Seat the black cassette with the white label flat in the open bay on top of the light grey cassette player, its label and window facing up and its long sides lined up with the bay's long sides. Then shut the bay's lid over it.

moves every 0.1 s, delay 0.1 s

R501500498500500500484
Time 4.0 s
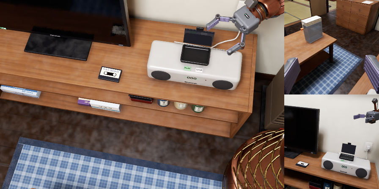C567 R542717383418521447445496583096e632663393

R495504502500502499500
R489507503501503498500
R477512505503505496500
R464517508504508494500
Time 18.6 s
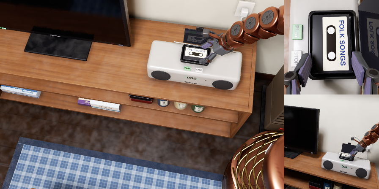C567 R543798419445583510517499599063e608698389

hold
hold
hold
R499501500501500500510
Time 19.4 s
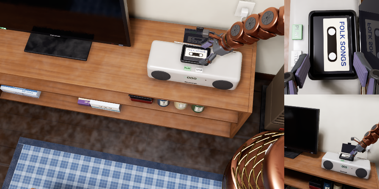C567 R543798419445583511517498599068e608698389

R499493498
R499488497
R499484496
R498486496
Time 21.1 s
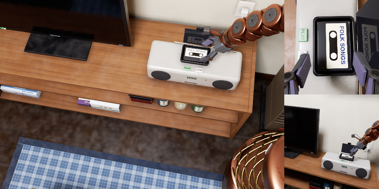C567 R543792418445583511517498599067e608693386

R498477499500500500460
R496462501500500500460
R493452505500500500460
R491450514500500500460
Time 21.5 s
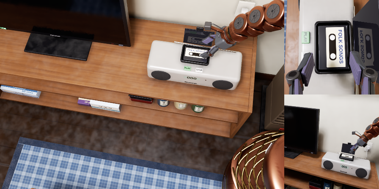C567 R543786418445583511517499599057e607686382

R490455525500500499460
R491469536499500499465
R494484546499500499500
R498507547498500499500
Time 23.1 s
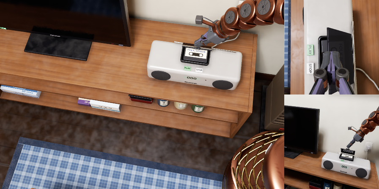C567 R535779417448585510518499598000e598683379

R498530485
R500526492
R501522496
R501517499
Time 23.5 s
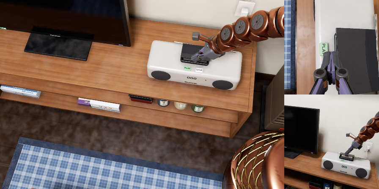C567 R533790408448585510518500598000e597691381

R500514499
R500511498
R500510498
R500509499
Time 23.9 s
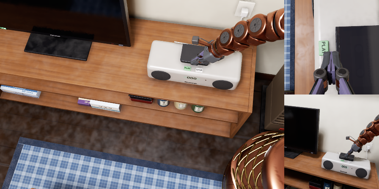C567 R533795408447585509518500598000e597695384

hold
hold
R500499498500500499540
R501489498500500499540
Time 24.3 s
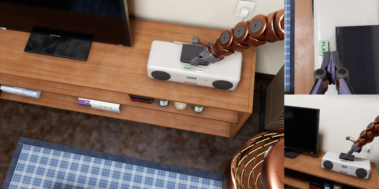C567 R533795408447584509518500598000e598696384

R502476497500500499540
R503466494500500499540
R505464491501499499540
R506463488501499500540e514469482
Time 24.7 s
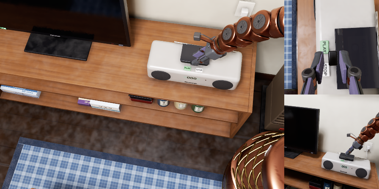C567 R535787408448585509518501598030e598688379

R509465485500500500540e518472483
R511468483500500499540e518475484
R509475485500500499539e516481489
R506483489e514488497
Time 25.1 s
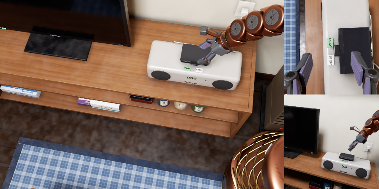C567 R539773404448585509518500598066e603676369

R503491494e510494503
hold
hold
hold
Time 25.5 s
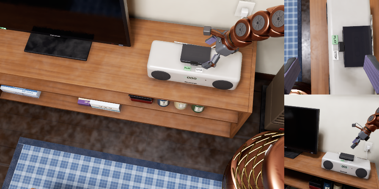C567 R540768400448585510518500598095e605672366

hold
hold
hold
R501501502
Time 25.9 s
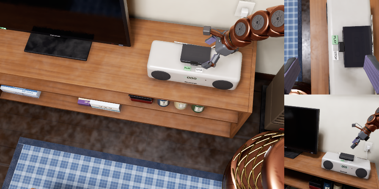C567 R540768401448585509518500598096e606673368

R502501502
hold
hold
hold
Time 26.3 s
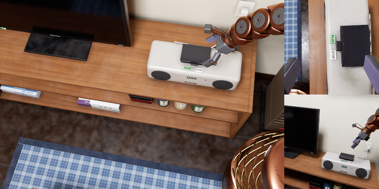C567 R541769403448585509518501598096e606673369

hold
hold
hold
hold
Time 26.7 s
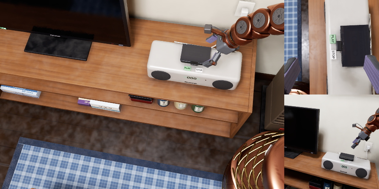C567 R541769402448585509518501598096e606673367

hold
hold
hold
hold
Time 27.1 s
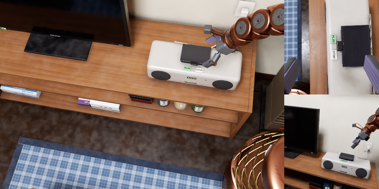C567 R541768402448585509518500598096e605673367

hold
hold
hold
hold
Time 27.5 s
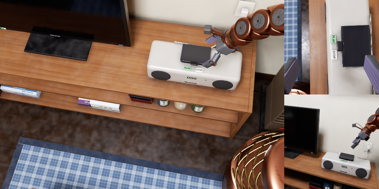C567 R541768402448585509518500598096e606673368

hold
hold
hold
hold
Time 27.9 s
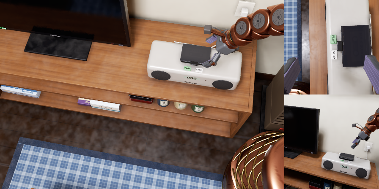C567 R541768402448585509518500598096e606673368

done
